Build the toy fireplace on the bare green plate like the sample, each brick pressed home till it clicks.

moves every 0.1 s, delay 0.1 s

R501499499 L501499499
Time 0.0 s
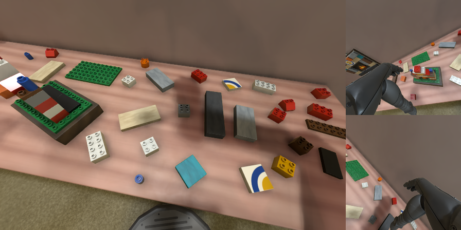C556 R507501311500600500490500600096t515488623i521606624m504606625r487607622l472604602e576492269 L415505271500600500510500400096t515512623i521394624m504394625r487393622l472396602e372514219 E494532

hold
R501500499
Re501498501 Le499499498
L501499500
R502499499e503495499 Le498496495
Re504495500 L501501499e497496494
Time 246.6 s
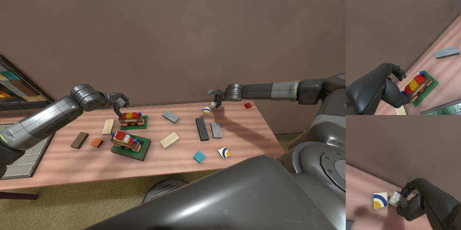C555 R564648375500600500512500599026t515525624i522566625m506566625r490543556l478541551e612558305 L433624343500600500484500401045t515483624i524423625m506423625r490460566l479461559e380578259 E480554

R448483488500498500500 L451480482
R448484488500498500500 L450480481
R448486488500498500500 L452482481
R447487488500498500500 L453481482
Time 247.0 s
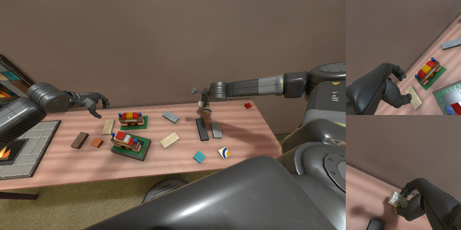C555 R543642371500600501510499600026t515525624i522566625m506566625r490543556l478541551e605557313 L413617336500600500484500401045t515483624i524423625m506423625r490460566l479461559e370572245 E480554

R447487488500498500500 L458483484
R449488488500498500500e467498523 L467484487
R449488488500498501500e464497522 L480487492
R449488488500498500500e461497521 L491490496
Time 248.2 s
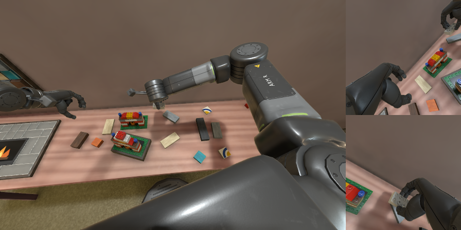C555 R477629357500600500501500600026t515525624i522566625m506566625r490543556l478541551e555556335 L396608329501600500484500401045t515483624i524423625m506423625r490460566l479461559e366566232 E480554

R450495488
R451496488500498501500
R452499489501498501500
R454501490501498501500
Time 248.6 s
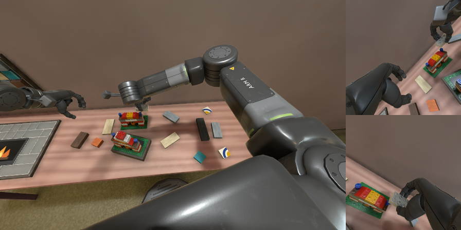C555 R455627352500600500498500600026t515525624i522566625m506566625r490543556l478541551e535557334 L396608329501600500484500401045t515483624i524423625m506423625r490460566l479461559e366565232 E480554

R463504491
R473507493500499500500
R485510496t501521494i500489497m500491497
R493510498
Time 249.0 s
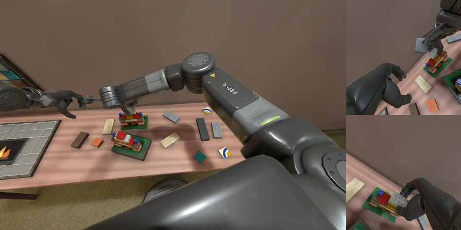C555 R440630349500600500497500600026t515525624i522566625m506566625r490543556l478541551e519560329 L396608329501600500484500401045t515483624i524423625m506423625r490460566l479461559e366565232 E480554

R499507499
hold
hold
hold
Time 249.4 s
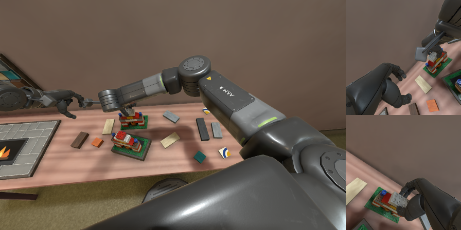C555 R439633348500600501497499600026t514525624i524566625m507567625r490543556l478541551e517562327 L396608329501600500484500401045t515483624i524423625m506423625r490460566l479461559e366565232 E480554

hold
hold
R502499500
R503499501 L503499500
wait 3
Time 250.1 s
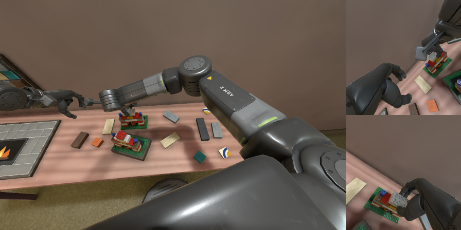C555 R439633349500600501497499600026t514525624i524566625m507567625r490543556l478541551e517562328 L396608330501600500484500401045t515483624i524423625m506423625r490460566l479461559e366566232 E480554

L501498499
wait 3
R501500499t503521494i498488497
R501501499
R501502499500501500500
R501503499
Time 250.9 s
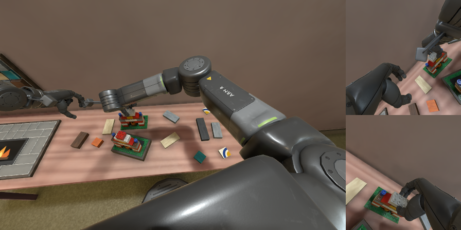C555 R439633349500600501497499600026t515525624i524566626m507567625r490543556l478541551e517563328 L396608330501600500484500401045t515483624i524423625m506423625r490460566l479461559e366565232 E480554

hold
R502501500
hold
hold
hold
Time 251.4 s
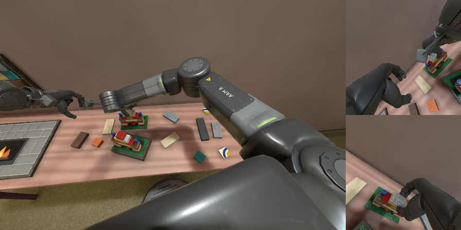C555 R439634349500600501497499600026t515525624i523566626m507567625r490543556l478541551e517563327 L396608330501600500484500401045t515483624i524423625m506423625r490460566l479461559e366565232 E480554

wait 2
R502501500t504530489i498484494m499486494
R502503500t504533488i498483494m499485494
R502506500
R502508499t504534487
R502512499t504533487i497483494
R502514500
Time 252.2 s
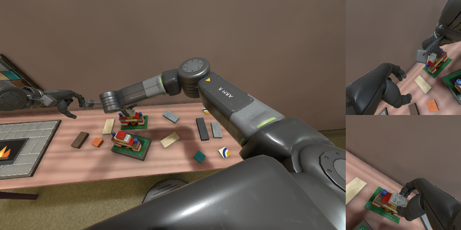C555 R439635349499600501498499600025t515525624i524565625m506566625r490543556l478541551e516564328 L396608330501600500484500401045t515483624i524423625m506423625r490460566l479461559e366566233 E480554

R502516500i498483494
R502514499
hold
R502512499
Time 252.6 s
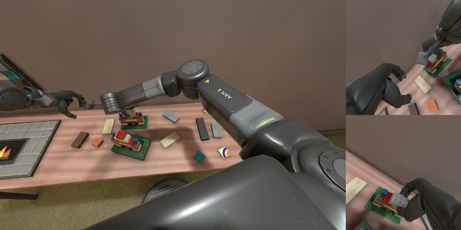C555 R438636350499600501498498600025t514525624i523565625m506565624r490543556l478541551e515565328 L396608330501600500484500401045t515483624i524423625m506423625r490460566l479461559e366566233 E480554

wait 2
R503505499t503526492i499488496m499489496
R503499499t501509498i500496499m500496499
R502499499t500499500i499500500m500500499
R502498499t500499500i499501500m500501500
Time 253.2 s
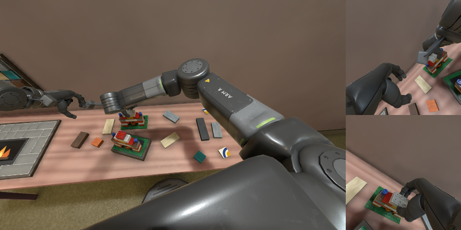C555 R439636349500600501498499600027t514524624i524565625m506566624r490543556l478541551e516564327 L396608330501600500484500401045t515483624i524423625m506423625r490460566l479461559e366566232 E480554

R503492499t500499500i500502500m500502500
R504484499t500499500i500502500m500502500
R510479501501501501500t500496500i500506500m500505500r500499501l500499501
R519478503501503501500t500495500i500508500m500507501r500497503l501498503
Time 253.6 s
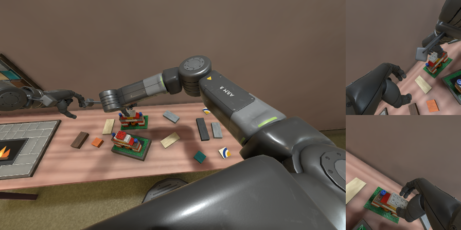C555 R440632349500600501498499600032t514521624i523568625m506569624r490543556l478541551e517562328 L396608329501600500484500401045t515483624i524423625m506423625r490460566l479461559e366565232 E480554

R533481505500506500500t501497500r500498506l501498505
R545485508500509500500i501503500m500503501l500500504
R554490509501510500500r500500503l500500502e541496511
R556495509501510501500m500501500r500500502l500500502
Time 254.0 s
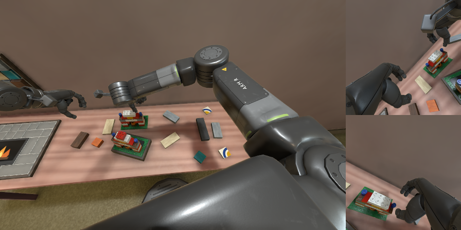C555 R455625352499600502508498600042t515518624i524575625m506575625r490540562l478540556e528557332 L396608330501600500484500401045t515483624i524423625m506423625r490460566l479461559e366566232 E480554

R557499510501511501500r500500502
R557501510501511500500r500500502l500500502
R556503510501511500500r500500502
R555505509501511500500r500500502l501500502
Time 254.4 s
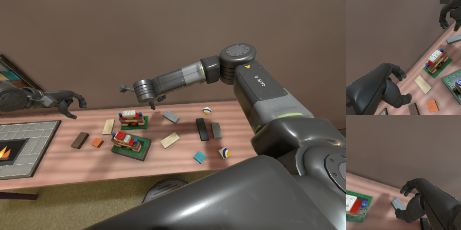C555 R478626356498600504523496597043t515518624i524575625m506576625r490540564l478539558e547557335 L396608329501600500484500401045t515483624i524423625m506423625r490460566l479461559e366566232 E480554

R557507509501511501500
R558508510501510501500
R558509510501511501500
R557509510501511501500
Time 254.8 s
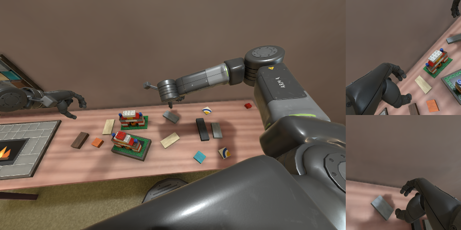C555 R502629360498600506538495592043t515518624i524575625m506576625r490540566l479539560e566557333 L396608329501600500484500401045t515483624i524423625m506423625r490460566l479461559e366566232 E480554

R556510509501510501500
R557511510501510500500
R556511509501511501500
R557511510501511501500
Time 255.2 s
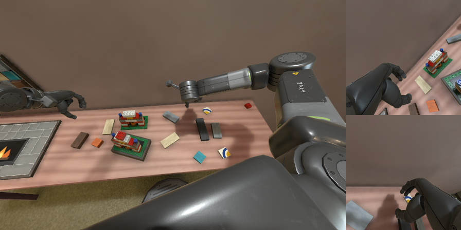C555 R525634365497600508552495585043t515518624i524575625m506576625r490540566l479539560e584559327 L396608330501600500484500401045t515483624i524423625m506423625r490460566l479461559e365566232 E480554

R556511509501511501500
R556512509501511501500
R556512509501511501500
R556511510501510501500
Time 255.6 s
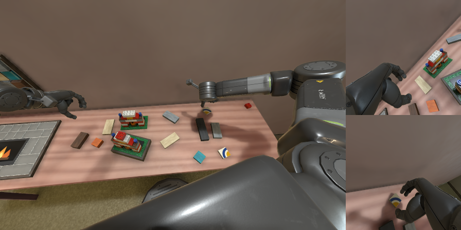C555 R549639369497600509565495576043t515518624i524575625m506576625r490540566l479539560e599560318 L396608330501600500484500401045t515483624i524423625m506423625r490460566l479461559e365566232 E480554

R556511510501510501500
R557511509501511501500e519496482
R556511509501511502500
R555510510501511502500
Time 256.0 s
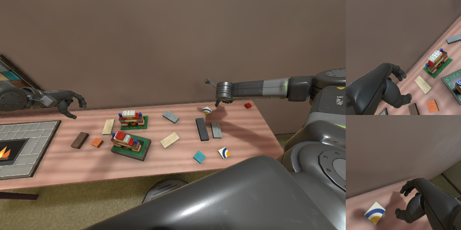C555 R572644374496599511576496565043t515518624i524575625m506576625r490540566l479539560e608559310 L396608330500600500484500401045t515483624i524423625m506423625r490460566l479461559e365566232 E480554

R556510509501511501500
R555510509501510501500
R556510509501511502500
R555510509501511502500
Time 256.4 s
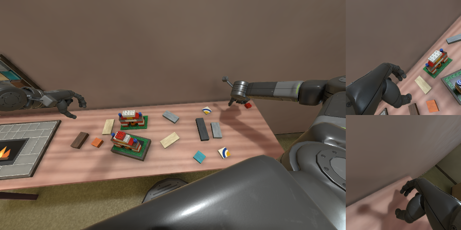C555 R596649378495599512585498552043t515518624i524575625m506576625r490540566l479539560e613559304 L396608330500600500484500401045t515483624i524423625m506423625r490460566l479461559e365566232 E480554

R555509509501511501500
R553508509501510501500
R547507508501509501500
R538506507501507501500
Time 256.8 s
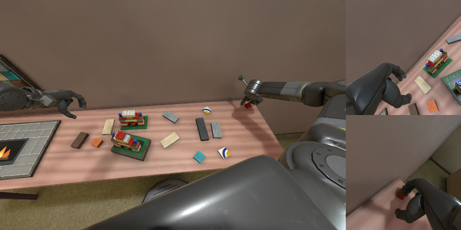C555 R619653383495599514592499538043t515518624i524575625m506576625r490540566l479539560e614561302 L396608330500600500484500401045t515483624i524423625m506423625r490460566l479461559e365566232 E480554

R523504504501504500500
R511503501501502500500e496499505
R502501500e497498504
R500499500500501500500e498500502
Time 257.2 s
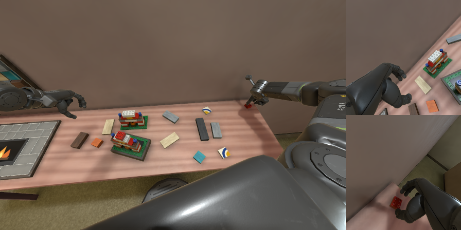C555 R628656384495599515594500533043t515518624i524575625m506576625r490540566l479539560e612562304 L396608330500600500484500401045t515483624i524423625m506423625r490460566l479461559e365566232 E480554

hold
hold
hold
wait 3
R498498498
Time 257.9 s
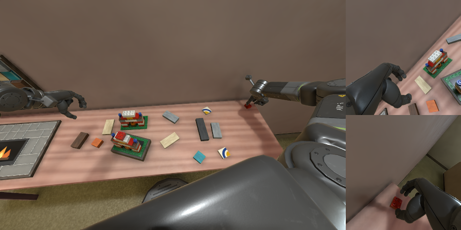C555 R628656385495599515594500533043t515518624i524575625m506576625r490540566l479539560e612563305 L396608330500600500484500401045t515483624i524423625m506423625r490460566l479461559e365566232 E480554

hold
hold
hold
R499502501
R498505502
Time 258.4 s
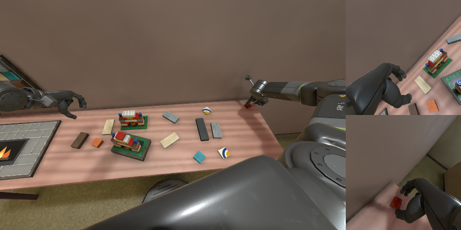C555 R628656384495599515595500533043t515518624i524575625m506576625r490540566l479539560e612563305 L396608330500600500484500401045t515483624i524423625m506423625r490460566l479461559e365566232 E480554

R498509502
R498511501t500502500i500498500m500497500
R499511500t500505500i500496500m500495500
R500509499i500496500m500495500
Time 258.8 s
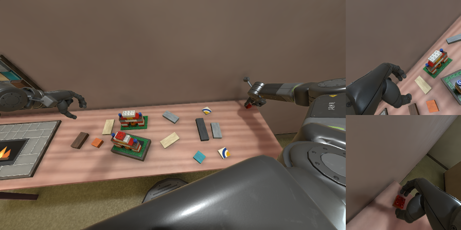C555 R627661385495599515595500533040t515519624i524574625m506574625r490540566l479539560e610565307 L396608330500600500484500401045t515483624i524423625m506423625r490460566l479461559e365566232 E480554

R500505499t500504500i500496500m500495500
Rt500503500i500496500m500495500
R499499499t500503500i500496500m500495500
R499499499t500503500i500496500m500495500
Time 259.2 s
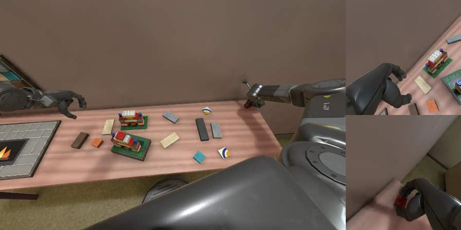C555 R627663385495599515594500533030t515523624i524569625m506568625r490540566l479539560e608566308 L396608330500600500484500401045t515483624i524423625m506423625r490460566l479461559e365566232 E480554

Rt500499500i500498500m500501500
Rt500507498i499498499m500497498r500500499l500500499
R499497499t501516496i499494498m499493497r500500497l500500497
R498489499t502522494i499491497m499490496
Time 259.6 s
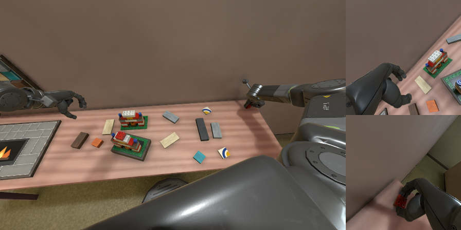C555 R627663385495599515595500533028t515524624i524567625m506567625r490540565l479539559e608567308 L396608330500600500484500401045t515483624i524423625m506423625r490460566l479461559e365566232 E480554

R495480498500499500500i499491498r500500497l501500497
R487475496500497500500m500490497r500500497
R477473495501495500500i499490498r500500497l501501498
R466475493501493500500r500500497l500500498
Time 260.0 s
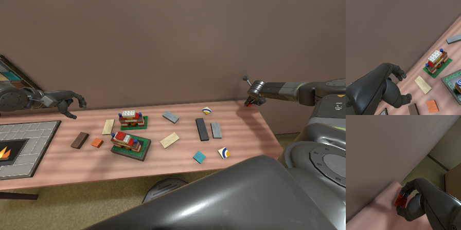C555 R623656385494599515594500535026t515525624i524567625m506566625r490540561l479539556e611563305 L396608330500600500484500401045t515483624i524423625m506423625r490460566l479461559e365566232 E480554

R457478491500491500500
R450481490500490500500r500501497l500500498
R447483489500489500500
R448485489499489500500
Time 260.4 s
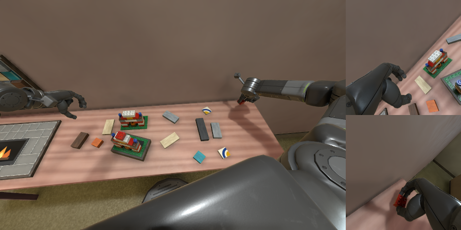C555 R605647381493599515588500547026t515525624i524567625m506566625r491540558l479540553e615559301 L396608330500600500484500401045t515483624i524423625m506423625r490460566l479461559e365566232 E480554

R447485489499489500500m499490496r499501499l500501499
R446486489500489500500e495495508
R447487489500490500500
R447488489500489500500r500501499l500501499
